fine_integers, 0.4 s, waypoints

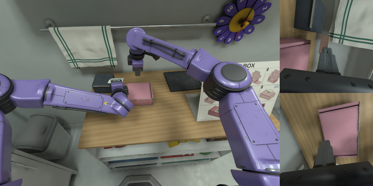R 627 -20 1019, 17 -1 -99, -99 1 -17, 0. L 575 96 1006, 93 21 -31, 32 0 95, 0. Base. Camera 128 -4 1441, 65 -4 -76, -5 -100 0
62687,-1978,101930,-21209,21486,-1859,0,57464,9586,100625,13731,15883,12197,17,0,0,0

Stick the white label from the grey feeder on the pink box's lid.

62657,-1983,101938,-21206,21481,-1858,26,55325,-2188,99140,13350,15722,12452,0,-2,0,2
